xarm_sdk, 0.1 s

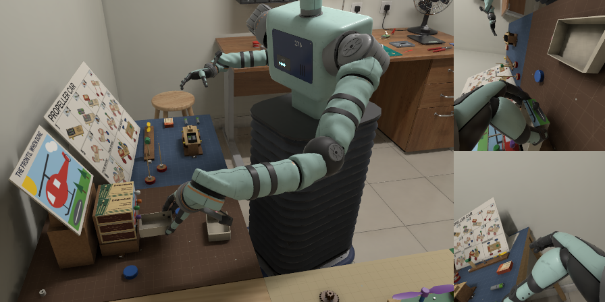R 243 -421 91, 55 78 -30, 80 -59 -5, 81, tips 13 -10 103, 18 89 104, 3 90 105. L 635 230 50, 52 -19 -83, 36 93 1, 47, tips 13 -11 104, 17 -70 105, 3 -70 105. Base. Camera 843 856 637, -43 -74 -52, -86 51 -1
right.set_servo_cartesian([243.4, -421.1, 91.0, -169.8, -72.5, 43.8])
right.set_gripper_position(850)
right.move_thumb(12.6, -10.3, 103.3)
right.move_index(17.8, 89.0, 104.3)
right.move_middle(3.4, 89.6, 105.3)
left.set_servo_cartesian([634.6, 230.3, 50.4, 179.1, 33.5, 158.3])
left.set_gripper_position(496)
left.move_thumb(12.7, -10.6, 104.3)
left.move_index(17.4, -70.2, 105.2)
left.move_middle(3.3, -70.2, 105.0)
base.move(0.0, 0.0, 0.0)

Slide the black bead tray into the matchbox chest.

right.set_servo_cartesian([243.5, -421.3, 91.0, -169.7, -72.6, 43.8])
left.set_servo_cartesian([638.9, 228.9, 50.0, 179.0, 34.3, 158.0])
left.set_gripper_position(339)
left.move_thumb(13.2, -26.8, 101.7)
left.move_index(17.3, -60.3, 104.4)
left.move_middle(3.4, -63.4, 104.1)
base.move(0.1, 0.0, 0.0)
